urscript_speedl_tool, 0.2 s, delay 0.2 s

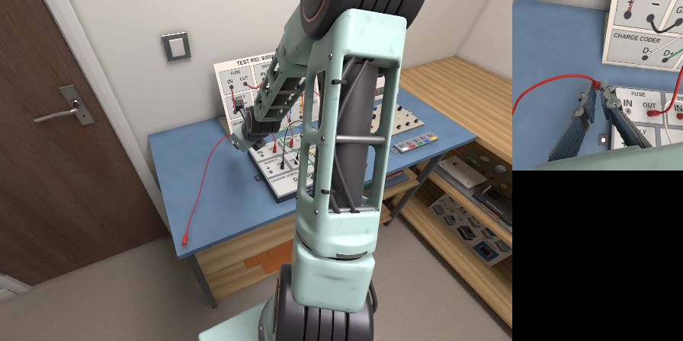R -54 574 631, -25 78 57, 73 -24 64, 10. Base. Camera 683, 0 75 66, 100 0 0

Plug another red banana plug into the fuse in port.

speedl(in_tool([-0.073, 0.113, 0.009, -0.02, -0.06, 0.49]), a=5)
rq_move(255)
set_base([0.000, 0.000, 0.00])
